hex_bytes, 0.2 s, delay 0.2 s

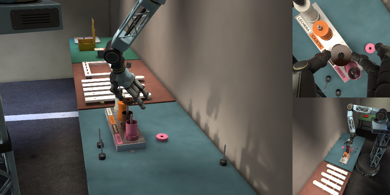R -86 597 1472, 18 92 34, 90 -2 -43, 50, tips 0 -38 176, 30 94 176, 0 35 178, -30 94 177. Camera 1576, 0 37 93, 100 -1 0

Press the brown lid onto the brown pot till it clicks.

7D47F587D8008007FFC50800800800800800800800800800800800800
